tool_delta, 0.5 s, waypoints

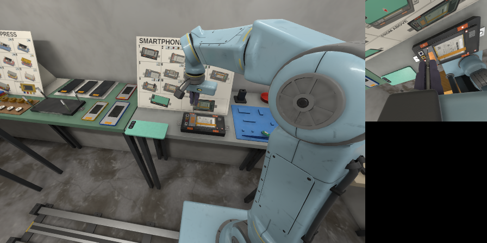R 42 325 427, 1 100 1, 93 -1 -37, 7. Base. Head 8 46. Camera 427, 0 72 70, 100 0 0

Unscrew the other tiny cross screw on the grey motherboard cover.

R504501501498499609493 B500500500
